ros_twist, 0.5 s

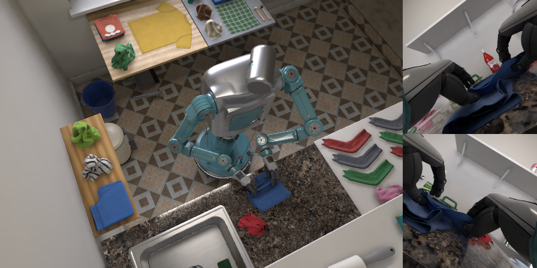R 500 -125 948, 72 30 -62, 64 7 77, 10, tips 16 38 122, 21 61 124, 4 64 124. L 491 -11 953, 76 -16 -63, -64 -4 -77, 25, tips 15 -27 124, 21 -67 125, 4 -66 126. Base. Camera 709 -567 2539, -36 18 -92, 39 92 3

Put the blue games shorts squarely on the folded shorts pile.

right_twist: {linear: {x: -0.030, y: 0.000, z: 0.002}, angular: {x: 0.00, y: 0.00, z: 0.00}}
right_gripper: {position: 0.015}
right_thumb: {thumb_x: 0.000, thumb_y: -0.009, thumb_z: 0.003}
right_index: {index_x: 0.000, index_y: 0.005, index_z: 0.002}
right_middle: {middle_x: 0.000, middle_y: 0.001, middle_z: 0.002}
left_twist: {linear: {x: -0.031, y: -0.003, z: 0.001}, angular: {x: 0.00, y: 0.00, z: -0.01}}
left_gripper: {position: 0.024}
left_thumb: {thumb_x: 0.000, thumb_y: 0.000, thumb_z: 0.000}
left_index: {index_x: 0.000, index_y: 0.000, index_z: 0.000}
left_middle: {middle_x: 0.000, middle_y: 0.000, middle_z: 0.000}
cmd_vel: {linear: {x: 0.000, y: 0.000}, angular: {z: 0.000}}
